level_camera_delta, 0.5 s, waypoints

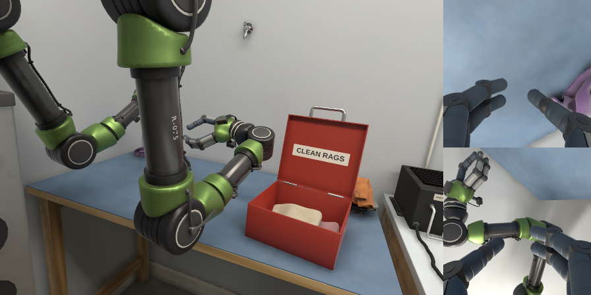R -87 176 826, -93 24 26, -4 65 -76, 32, tips 0 -25 145, 12 24 147, -12 24 146. L -247 282 1062, 7 100 7, -38 -4 93, 26, tips 0 22 145, 12 -21 147, -12 -21 147. Base. Camera 397, 2 25 97, 100 -7 0

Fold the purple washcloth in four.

R500500500500500500501t500500500i500500500m500500500 L550543627491484506501t500500500i500500500m500500500 B500500500
